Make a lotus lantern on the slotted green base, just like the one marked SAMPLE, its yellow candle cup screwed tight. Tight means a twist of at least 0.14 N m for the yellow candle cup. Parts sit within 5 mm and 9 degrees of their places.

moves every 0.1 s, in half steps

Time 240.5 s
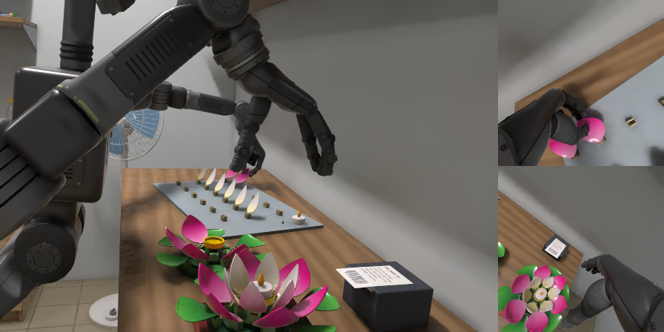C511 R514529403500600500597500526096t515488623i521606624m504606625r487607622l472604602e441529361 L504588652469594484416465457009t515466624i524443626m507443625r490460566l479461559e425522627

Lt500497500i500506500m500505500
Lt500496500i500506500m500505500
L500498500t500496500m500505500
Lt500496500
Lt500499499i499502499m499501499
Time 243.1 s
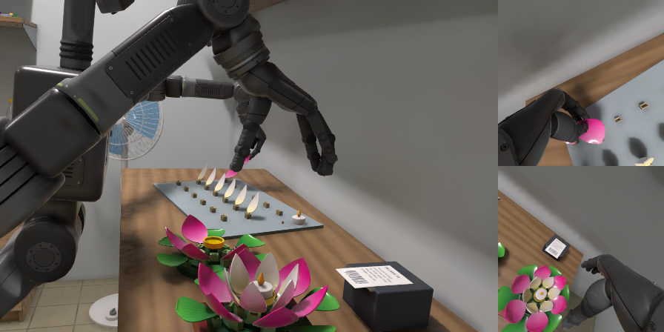C511 R514529403500600500597500526096t515488623i521606624m504606625r487607622l472604602e441529361 L504570642471594483419466453000t515462624i524449625m506449625r490457556l478458551e421515628

L496458376502484500500
Re502500500 L493480364500482500500e492482499
L494492362500480500500e503482496
L494500360500480500500e519484493
L494500360500480500500e534480487
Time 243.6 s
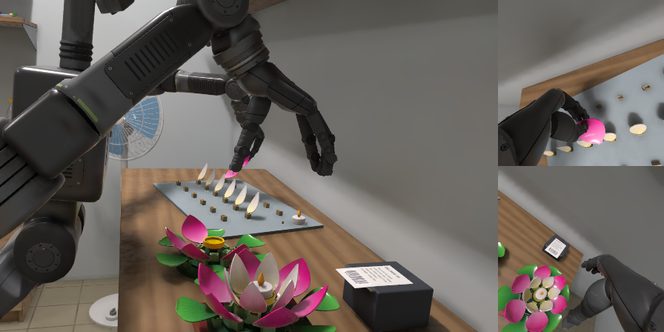C511 R514529403500600500597500526096t515488623i521606624m504606625r487607622l472604602e441529361 L502566607475595480427468440000t515462624i524449625m506449625r490457556l478458551e420511628

L494500360498478500500
L494502360498476500500
L494502362500478500500
L494502362500478500500e579472457
L494500362500478500500e587470446
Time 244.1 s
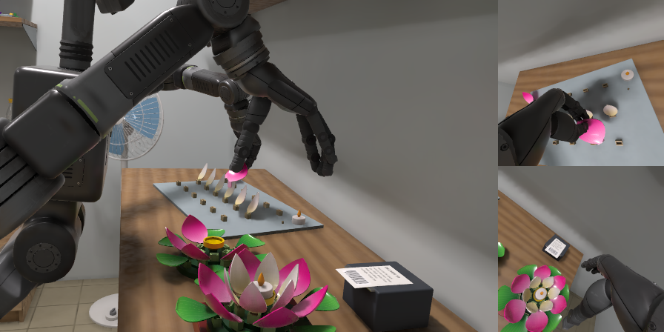C511 R514529403500600500597500526096t515488623i521606624m504606625r487607622l472604602e441529361 L500567570480595476441469426000t515462624i524449625m506449625r490457556l478458551e436505620

L493500364500478500500e590472434
L493500364500478500500e594478421
L494502362500478500500e594480409
L495502364498480500500e587486401
L493506364498482500500e582494393
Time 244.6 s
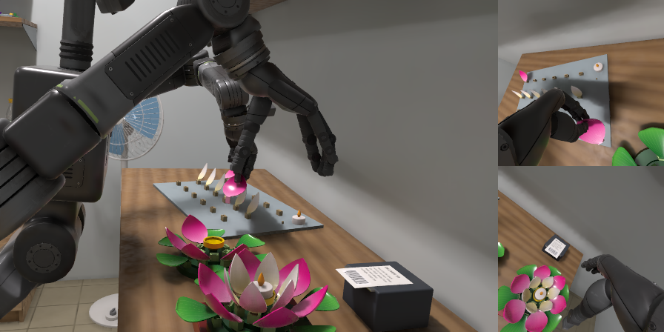C511 R514529403500600500597500525096t515488623i521606624m504606625r487607622l472604602e441529361 L499568534485595473455469416000t515462624i524449625m506449625r490457556l478458551e460499598

L491518365500482500500e578504382
L494530372500484500500e568512382
L494552404500488500500e550526406
L496558445498492498500e531530440
L497552477
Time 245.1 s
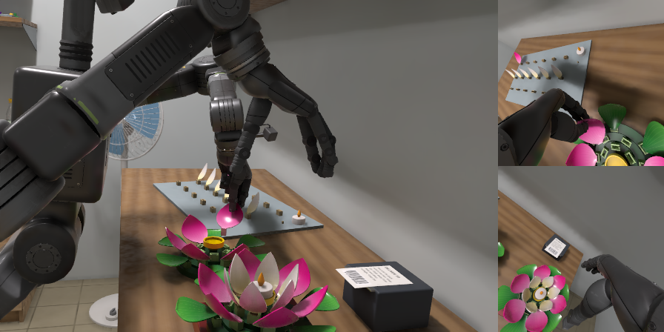C511 R514529402500600500597500525096t515488623i521606624m504606625r487607622l472604602e441529361 L497579508489595472465470411000t515462624i524449625m506449625r490457556l478458551e474503573

L501528496
hold
hold
hold
hold
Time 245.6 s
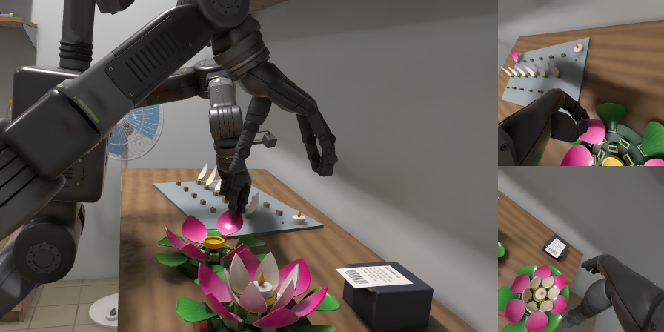C511 R514529403500600500597500526096t515488623i521606624m504606625r487607622l472604602e441529361 L497581508489595472465470411000t515462624i524449625m506449625r490457556l478458551e475506572

hold
L499498504
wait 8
L498498502
L495498503500498502500
L495500503
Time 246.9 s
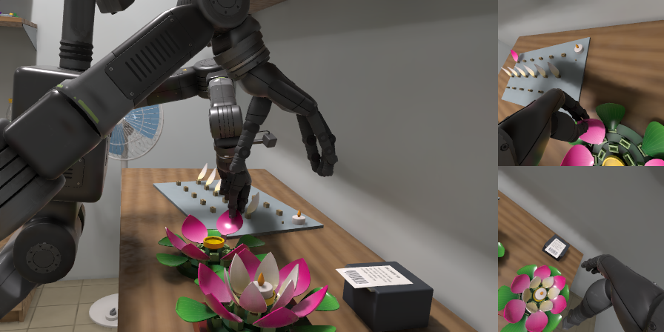C511 R514529403500600500597500526096t515488623i521606624m504606625r487607622l472604602e441529361 L497581509489595472465470411000t515462624i524449625m506449625r490457556l478458551e475506572

L498504502
L498506502
L498508502
L498510502
L500512500
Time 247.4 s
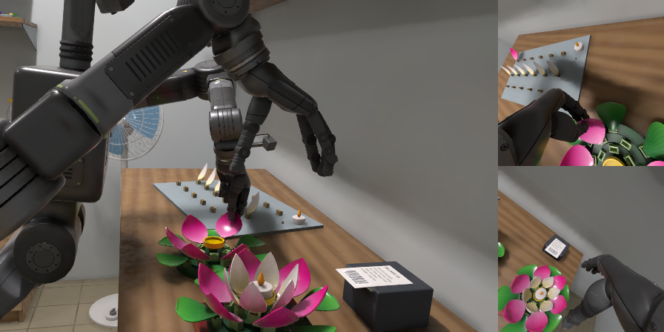C511 R514529403500600500597500526096t515488623i521606624m504606625r487607622l472604602e441529361 L497583509488595472466469411000t515462624i524449625m506449625r490457556l478458551e476507572

L500510500
L498508502
L498508502
L498506502
L500504500
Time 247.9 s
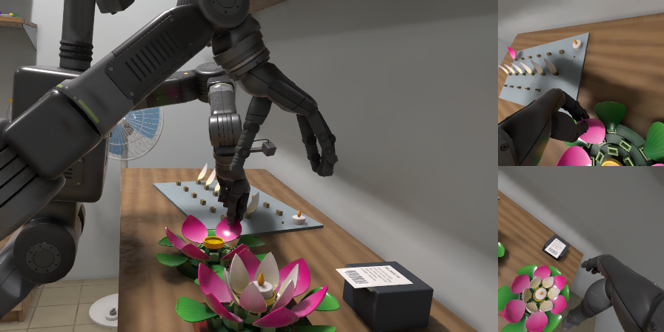C511 R514529403500600500597500526096t515488623i521606624m504606625r487607622l472604602e441529361 L497586508488595472466469411000t515462624i524449625m506449625r490457556l478458551e476509572

hold
L498500502
hold
hold
Lt501494498i499503499m500503498
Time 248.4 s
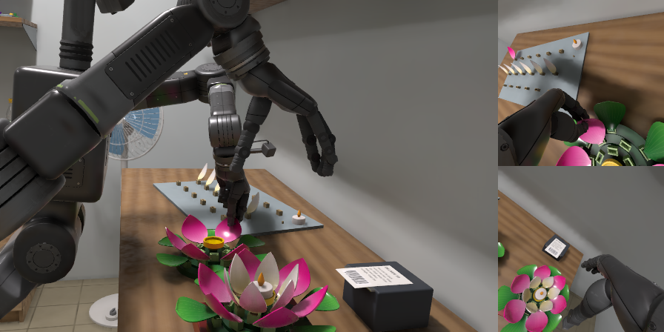C511 R514529403500600500597500526096t515488623i521606624m504606625r487607622l472604602e441529361 L497586508488595472466469411000t515462624i524449625m506449625r490457556l478458551e476509572

Lt500498499i500501499m500501499
Lt500501500i500499500m500499500
Lt500501500m500499500
Lt500502500i500498500m500498500
Lt500502500i500497500m500497500
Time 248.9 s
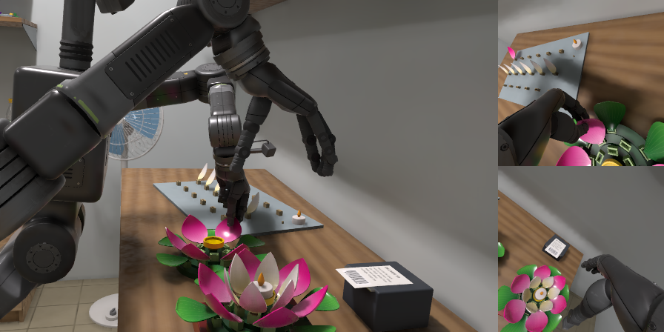C511 R514529403500600500597500526096t515488623i521606624m504606625r487607622l472604602e441529361 L497586508488595472466469411001t515464624i524448625m506447625r490457556l478458551e476509572

Lt500505500i500494500m500494500r500500501l500500501
Lt500509500i500488500m500488500r500502504l500500503
Lt500507500m500490500r500501503l500501503
Lt500503500r500502506l501502505
Lr500501504l500501503
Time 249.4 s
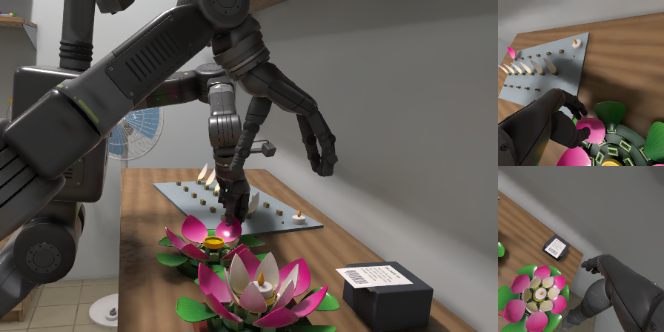C511 R514529403500600500597500526096t515488623i521606624m504606625r487607622l472604602e441529361 L497586508488595472466469411021t514472624i524436625m506435625r490459560l478460554e476509572

Lr500500504l500500503
L500498502r500500502l500500502
L499490504r500500502
L501478506r500500502
L501462508r500500502l501500501
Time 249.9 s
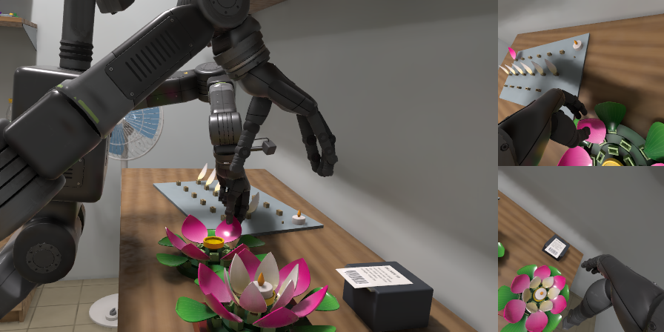C511 R514529403500600500597500526096t515488623i521606624m504606625r487607622l472604602e441529361 L497585509488595472466469411021t515471624i524435625m506435625r490459565l478460558e476508572

L502448514
L504432541500504500500
L505424578500510500500l500501501
L503438607498512500500e442464597
L501460630500514502500
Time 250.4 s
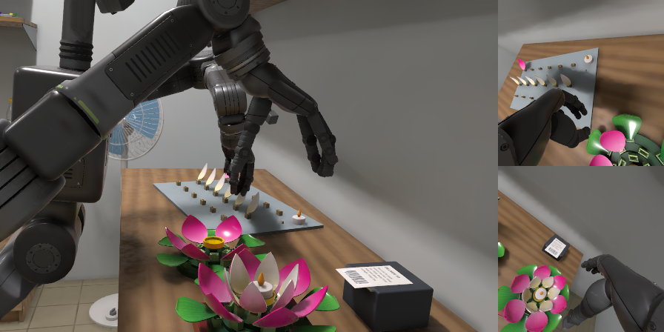C511 R514529403500600500597500526096t515488623i521606624m504606625r487607622l472604602e441529361 L498569523487595472461469413021t515471624i524435625m506435625r490459566l479461559e467499587

L501480635500516502500
L500488639500516500500
L498496637500516500500e412516594
L498498637500518500500e407516584
L499498635500520500500e407518571
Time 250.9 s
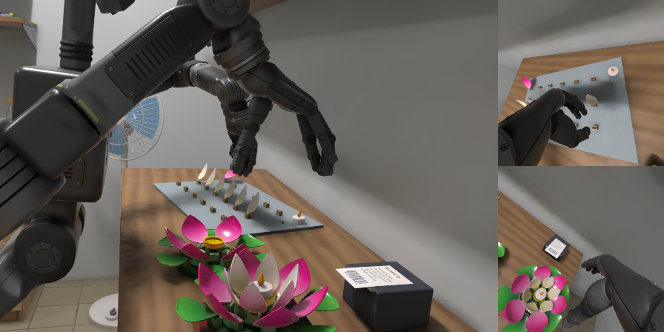C511 R514529403500600500597500526096t515488623i521606624m504606625r487607622l472604602e441529361 L499566559482595473449468420021t515471624i524435625m506435625r490459566l479461560e445502613

L498498637500520500500e406524563
L498498637500520500500e412524550
L500496639500520500500
L500496637500520500500
L498498637500520502500
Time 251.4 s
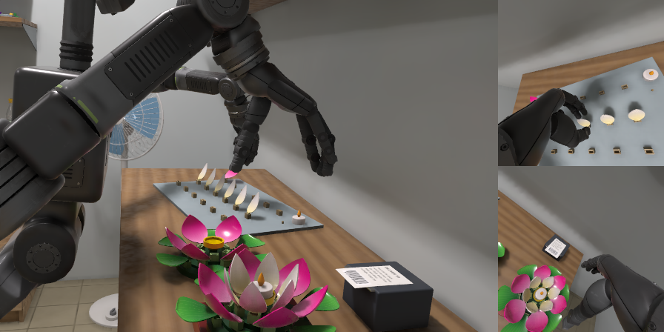C511 R514529403500600500597500526096t515488623i521606624m504606625r487607622l472604602e441529361 L499565594477594476435467431021t515471624i524435625m506435625r490459566l479461560e423509626

L498500637500520502500
L498498639500520500500e458516512
L501498635500520498500e475506506
L500498637500518500500
L499498635502518500500
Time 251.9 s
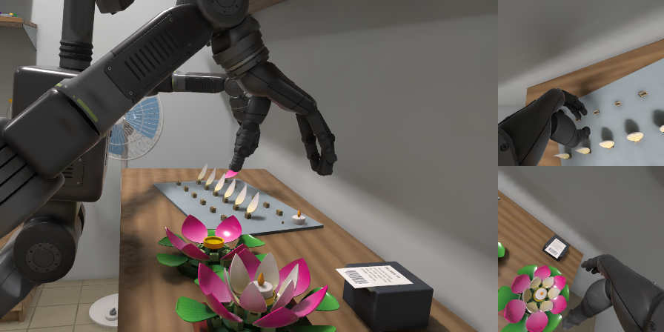C511 R514529403500600500597500526096t515488623i521606624m504606625r487607622l472604602e441529361 L499565630473594479425466444021t515471624i524435625m506435625r490459566l479461560e415512629

L499500635502518500500
L499506635500516500500
L497518633500516500500
L494536610502514500500e552516489
L492552586502510500500e548520487
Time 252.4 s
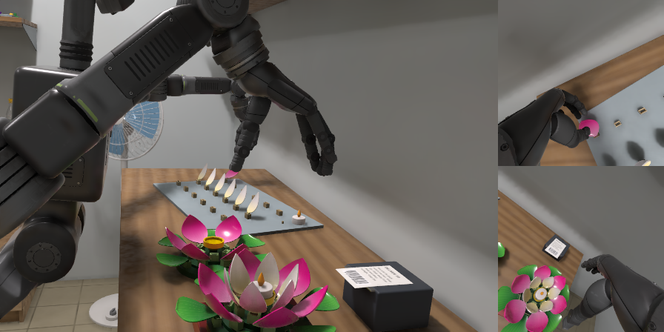C511 R514529403500600500597500526096t515488623i521606624m504606625r487607622l472604602e441529361 L498569664469594483418465455021t515471624i524435625m506435625r490459566l479461560e424516627

L491548549502506500500
L493534517502504498500
L498518502
hold
L500498498500500500500
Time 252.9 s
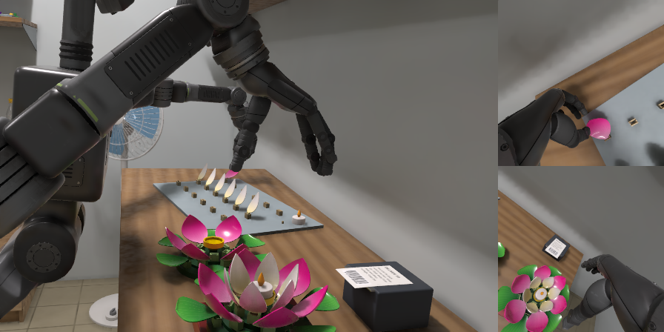C511 R514529403500600500597500526096t515488623i521606624m504606625r487607622l472604602e441529361 L497577671469594484416465457021t515471624i524435625m506435625r490459566l479461560e427519626

hold
hold
hold
L500498498
L501498496
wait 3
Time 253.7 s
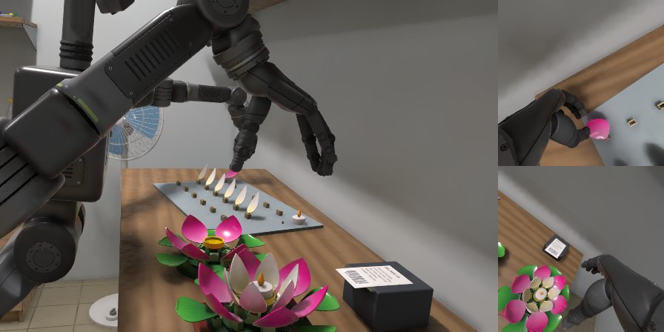C511 R514529403500600500597500526096t515488623i521606624m504606625r487607622l472604602e441529361 L497577671469594484416465457021t515471624i524435625m506435625r490459566l479461560e427519627

L498512498
L498524498
L496534497
L492536497
L492534497
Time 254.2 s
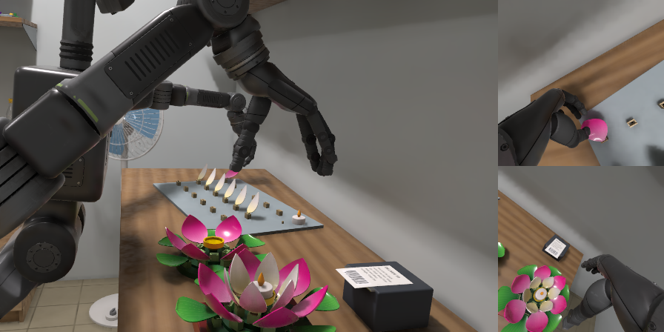C511 R514529403500600500597500526096t515488623i521606624m504606625r487607622l472604602e441529361 L496584670469594484417465457021t515471624i524435625m506435625r490459566l479461560e426522627

L494526497
L498516498
L498508498
hold
hold
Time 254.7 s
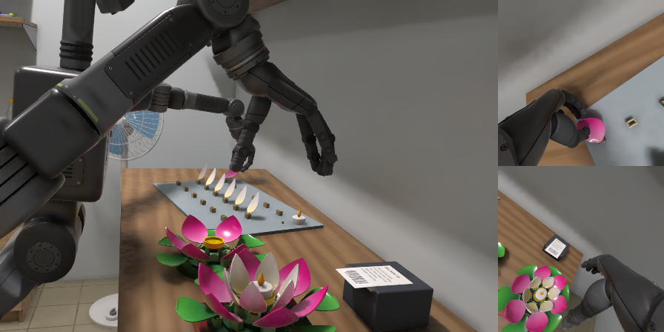C511 R514529403500600500597500526096t515488623i521606624m504606625r487607622l472604602e441529361 L495588670469594484416465457021t515471624i524435625m506435625r490459566l479461560e425524627

hold
Lt500496500i499505500m500505500
hold
Lt500496500i500505500m500505500
Lt500496500i500505500m500505500
Li500505500m500505500
